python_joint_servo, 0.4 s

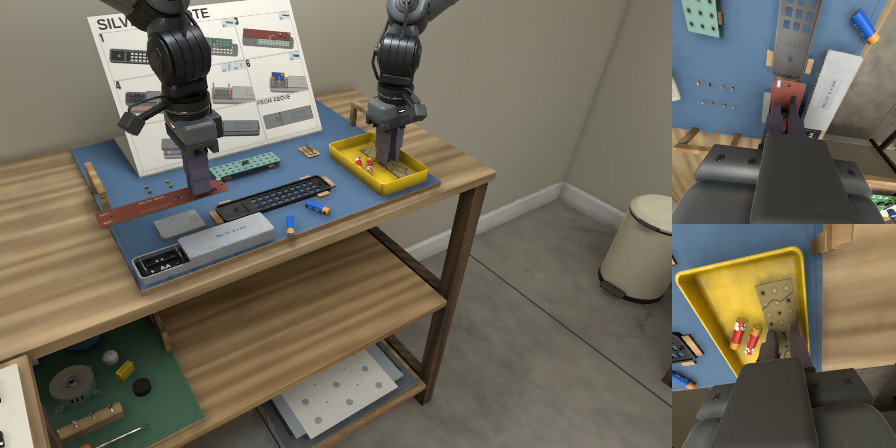R joints 43 53 -96 106 -50 -37 130, 271 -256 37, 0 0 -100, 1 -100 0, 20. L joints 69 31 -121 113 -56 -32 78, 272 146 94, 0 0 -100, -100 0 0, 11. Torso joints 728. Base. Camera -412 356 530, 65 -47 -60, -56 -83 4
right.servo_j([0.747, 0.927, -1.683, 1.851, -0.868, -0.654, 2.270])
right.gripper.move(0.020)
left.servo_j([1.209, 0.538, -2.119, 1.977, -0.985, -0.562, 1.357])
left.gripper.move(0.011)
torso.move(0.728)
base.move(0.000, 0.000, 0.000)

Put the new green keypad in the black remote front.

right.servo_j([0.788, 0.955, -1.648, 1.952, -0.989, -0.661, 2.345])
left.servo_j([1.209, 0.539, -2.119, 1.978, -0.986, -0.562, 1.357])
left.gripper.move(0.008)
